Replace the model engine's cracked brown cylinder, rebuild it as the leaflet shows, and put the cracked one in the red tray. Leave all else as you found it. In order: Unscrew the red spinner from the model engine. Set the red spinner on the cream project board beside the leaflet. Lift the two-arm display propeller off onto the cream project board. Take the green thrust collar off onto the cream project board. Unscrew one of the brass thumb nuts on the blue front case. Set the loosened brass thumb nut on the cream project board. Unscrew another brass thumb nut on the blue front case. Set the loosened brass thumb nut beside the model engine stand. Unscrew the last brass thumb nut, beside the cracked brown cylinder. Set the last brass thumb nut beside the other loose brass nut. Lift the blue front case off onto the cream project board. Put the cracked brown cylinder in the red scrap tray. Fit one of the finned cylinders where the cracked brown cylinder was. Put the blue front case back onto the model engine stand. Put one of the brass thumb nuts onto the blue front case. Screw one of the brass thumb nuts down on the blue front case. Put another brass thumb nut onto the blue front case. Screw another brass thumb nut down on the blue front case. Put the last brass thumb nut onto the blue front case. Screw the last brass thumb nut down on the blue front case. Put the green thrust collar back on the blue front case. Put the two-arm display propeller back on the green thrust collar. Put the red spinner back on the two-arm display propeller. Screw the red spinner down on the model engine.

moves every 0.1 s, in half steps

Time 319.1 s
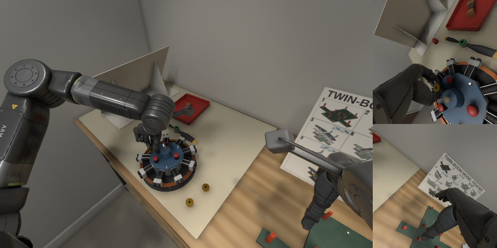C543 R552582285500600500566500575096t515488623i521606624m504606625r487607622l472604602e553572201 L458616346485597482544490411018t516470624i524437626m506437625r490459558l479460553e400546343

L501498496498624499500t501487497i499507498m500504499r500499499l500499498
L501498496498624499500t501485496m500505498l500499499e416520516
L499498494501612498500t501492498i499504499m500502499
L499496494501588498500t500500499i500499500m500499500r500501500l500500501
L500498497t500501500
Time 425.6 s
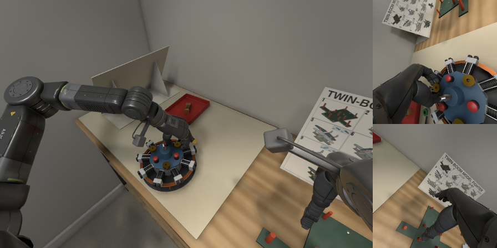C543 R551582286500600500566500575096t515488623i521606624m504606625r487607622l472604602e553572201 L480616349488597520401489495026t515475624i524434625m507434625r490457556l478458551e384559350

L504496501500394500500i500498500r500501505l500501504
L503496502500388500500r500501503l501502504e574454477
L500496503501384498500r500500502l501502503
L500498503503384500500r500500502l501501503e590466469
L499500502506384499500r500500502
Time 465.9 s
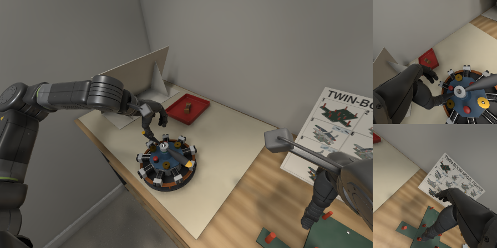C543 R551581286500600500566500575096t515488623i521606624m504606625r487607622l472604602e553572200 L463599354500600500447500415042t515481624i524424625m506425625r490460566l478461560e373564350

L453528595500456500500
L454530594502456501500
L454534594502454501500
L455534592502454501500
L454536594500456500500
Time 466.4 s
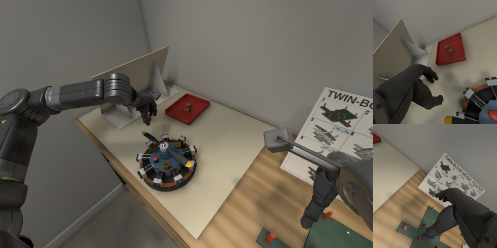C543 R551581286500600500566500575096t515488623i521606624m504606625r487607622l472604602e553572201 L451608380500600500488500401042t515481624i524424625m506425625r490460566l478461560e369569351

L457538591501458498500e502512504
L455540592503456500500
L459538587503458500500
L462540577502462501500
L468536566500468500500
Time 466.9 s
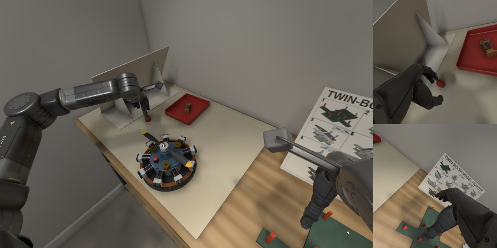C543 R551581286500600500566500575096t515488623i521606624m504606625r487607622l472604602e553572200 L440619403500600500524500403042t515481624i524424625m506425625r490460566l478461560e371573352

L478528544500478500500
L487518523503488500500
L494508508503494500500
hold
L501496498500500500500
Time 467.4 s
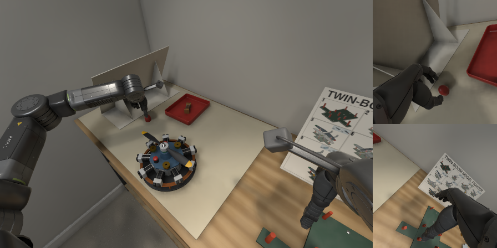C543 R551581286500600500566500575096t515488623i521606624m504606625r487607622l472604602e553572200 L437624410500600500535500407042t515481624i524424625m506425625r490460566l478461560e373575353

hold
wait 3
L500496497
hold
hold
L501510498
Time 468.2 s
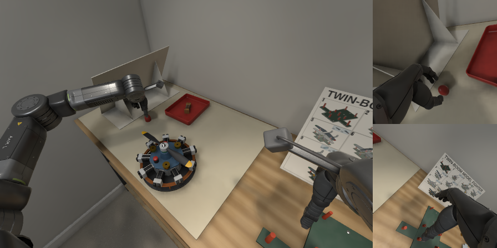C543 R551581286500600500566500575096t515488623i521606624m504606625r487607622l472604602e553572200 L437623410500600500535500406042t515481624i524424625m506425625r490460566l478461560e373575353

L501524498
L501538498e506506502
L500542497
L500534497
L498522499
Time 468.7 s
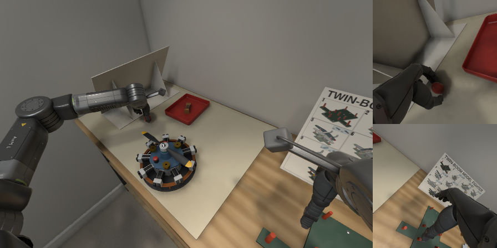C543 R551581286500600500566500575096t515488623i521606624m504606625r487607622l472604602e553572200 L437633410500600500535500406042t515481624i524424625m506425625r490460566l478461560e374577353

hold
L500500497
L500498497
Lt500495500i499505500m500505500
hold
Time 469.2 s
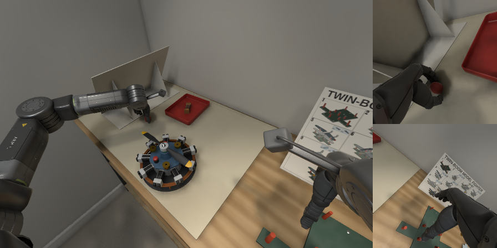C543 R551581286500600500566500575096t515488623i521606624m504606625r487607622l472604602e553572200 L437634410500600500535500406037t515479624i524427625m506428625r490460566l478461560e374578353

Lt500495500i500505500m500505500
Lt500496500i500505500m500505500
Lt500496500i500505500m500505500
Lt500496500i500505500m500505500
Lt500501500i500505500m499500500
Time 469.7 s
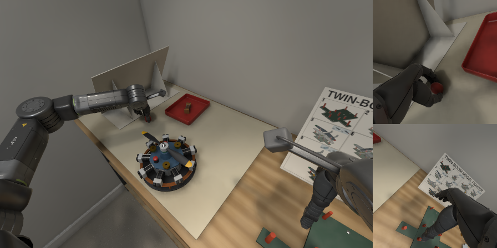C543 R551581286500600500566500575096t515488623i521606624m504606625r487607622l472604602e553572200 L437634410500600500535500406027t515475625i524434626m506434626r490460566l478461560e374578353

Lt500497499i500501499m500501499
Lt500491498i499502499m500504498r500500499l501500499
Lt501487497i499503499m500505498r500500497l501500497
Lt501491498m500504499
Lt501491498i500505499m500505499r500500497l501500497
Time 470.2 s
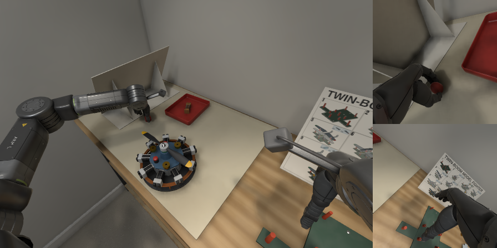C543 R551581286500600500566500575096t515488623i521606624m504606625r487607622l472604602e553572200 L437634410500600500535500406025t515473624i523433625m506434625r490460563l479461557e374578353

Lr500500497l501500497
Lt501491498
Lt501490498r500500497l500500498
L500496497i499506499m500506498l500500498
L500486497r500499497
L500472497t501489498l500499498
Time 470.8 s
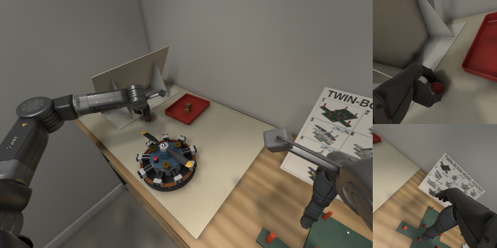C543 R551581286500600500566500575096t515488623i521606624m504606625r487607622l472604602e553572200 L437633410500600500535500406025t515474624i524434626m507434625r490460559l479461553e374578353

L502450491t501488497
L505432484500498500500r499499499
L514420466500496500500i499506498l500499499
L525416446500492500500r500499499e518462496
L535420426500490500500e528458497
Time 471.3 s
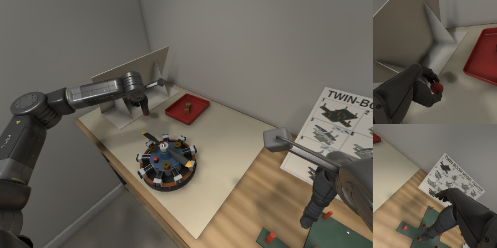C543 R551581286500600500566500575096t515488623i521606624m504606625r487607622l472604602e553572200 L440617404500600500538500407024t515473624i524434625m507434625r490459557l478459551e375572352

L541430413500488500500t502486496m499507497r500499499l500499500
L544442402499486502500r499498499e543458493
L545450398499486502500i499507498e548442487
L547458395500486500500t501487497e554422477
L549464393500486500500e559414467
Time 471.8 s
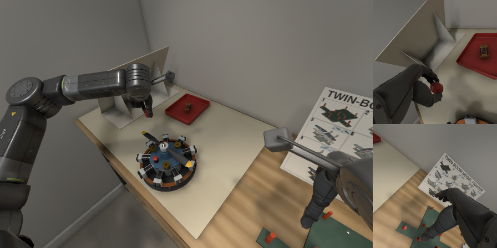C543 R551581286500600500566500575096t515488623i521606624m504606625r487607622l472604602e553572201 L452603380500600501548501412024t516473624i524434625m506435625r490457556l478458551e385558350

L549472393499484502500e564418461
L549476393497484500500e568418452
L549480393498484499500e571418442
L546484396498484499500e569432442
L540492407500486500500e563460456
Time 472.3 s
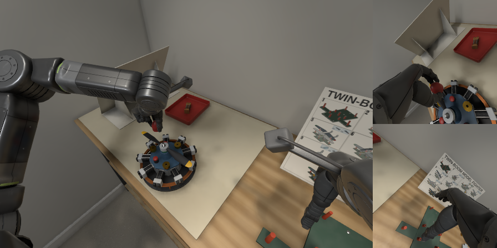C543 R551581285500600500566500575096t515488623i521606624m504606625r487607622l472604602e553572200 L464597353500600501560500420024t516473624i524434625m506435625r489457556l478458551e402538337

L534500422499490502500e555474462
L521506448497494500500e539480470
L511506470498496499500e523484477
L503504487
hold
